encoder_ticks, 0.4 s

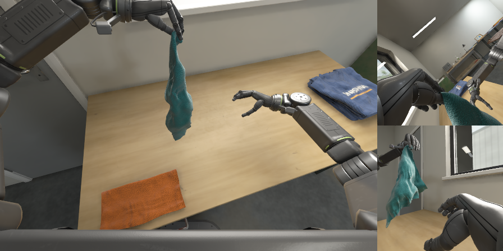R joints 41 45 -45 64 144 -66 -53, 550 -202 982, -21 82 -54, 71 50 49, 60, tips 13 3 105, 18 75 105, 3 75 105, -10 76 102, -23 75 92. L joints 90 42 -73 89 137 -49 -48, 541 26 1256, 8 -58 -81, -10 81 -58, 0, tips 10 -38 105, 18 -42 105, 3 -41 107, -11 -38 102, -24 -40 92. Torso joints 789. Base. Head 0 54. Camera 127 0 1448, 58 0 -82, 0 -100 0
2510,2559,1537,2772,3684,1300,1445,60,13,3,105,18,75,105,3,75,105,-10,76,102,-23,75,92,3074,2524,1219,3066,3604,1495,1507,0,10,-38,105,18,-42,105,3,-41,107,-11,-38,102,-24,-40,92,789,0,0,2048,2049,2667

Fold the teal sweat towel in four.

2517,2550,1536,2768,3673,1313,1461,59,13,3,105,18,76,105,3,76,105,-10,76,102,-23,77,91,3056,2451,1264,2938,3669,1310,1394,0,18,-76,82,15,-20,94,5,-29,99,-11,-39,102,-24,-39,92,789,0,0,2048,2049,2667
